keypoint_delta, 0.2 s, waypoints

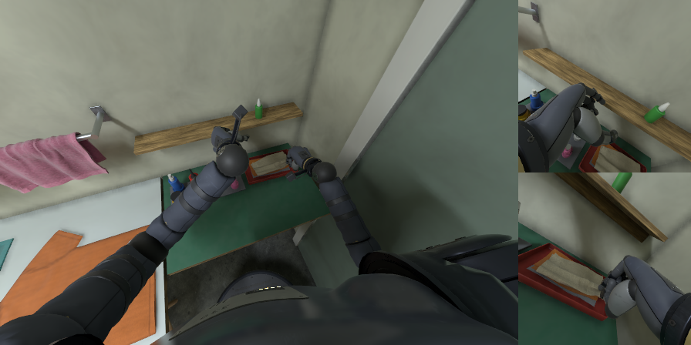R 126 576 480, -19 91 37, -27 -41 87, 0, tips 21 44 80, 18 48 124, 6 44 74, -10 40 66, -23 39 59. L -77 390 450, 37 55 75, 90 0 -44, 40, tips 15 -9 124, 15 -84 125, 6 -44 74, -10 -41 66, -22 -39 59. Base. Camera 652, 0 81 59, 100 0 0

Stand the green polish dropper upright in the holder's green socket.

R500501500t500500501i500499500m500500501r500500501l500500500 L518488533504499497514499497t500500500i500500500m500500500r500500500l500500500 B500500500
